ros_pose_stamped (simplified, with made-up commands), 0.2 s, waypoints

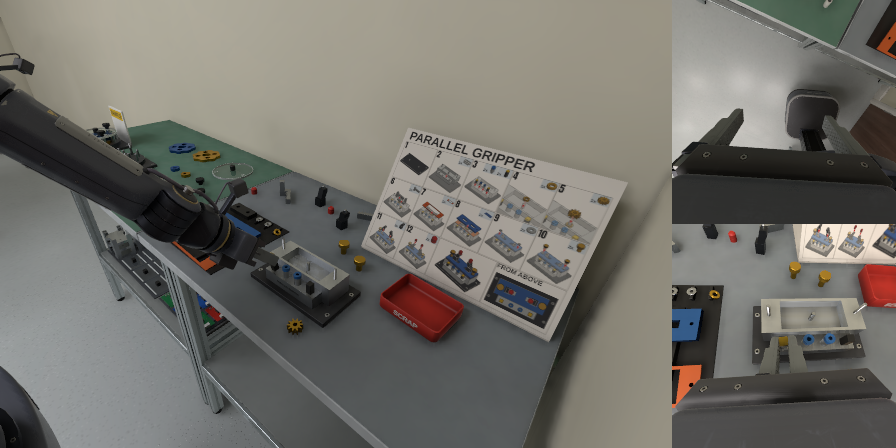R 535 -243 71, 63 -29 -71, -28 -95 14, 11. L 434 297 230, 0 0 -100, 0 -100 0, 110. Base. Camera 93 -574 494, 78 33 -53, 41 -91 4
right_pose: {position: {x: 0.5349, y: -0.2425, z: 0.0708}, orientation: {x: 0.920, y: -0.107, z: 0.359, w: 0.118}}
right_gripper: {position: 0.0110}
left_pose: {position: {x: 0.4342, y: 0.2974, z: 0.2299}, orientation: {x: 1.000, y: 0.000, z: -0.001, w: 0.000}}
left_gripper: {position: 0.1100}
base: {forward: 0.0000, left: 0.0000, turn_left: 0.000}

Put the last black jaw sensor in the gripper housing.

right_pose: {position: {x: 0.5336, y: -0.2412, z: 0.0693}, orientation: {x: 0.923, y: -0.111, z: 0.353, w: 0.108}}
right_gripper: {position: 0.0000}
left_pose: {position: {x: 0.4341, y: 0.2973, z: 0.2299}, orientation: {x: 1.000, y: 0.000, z: -0.002, w: 0.000}}
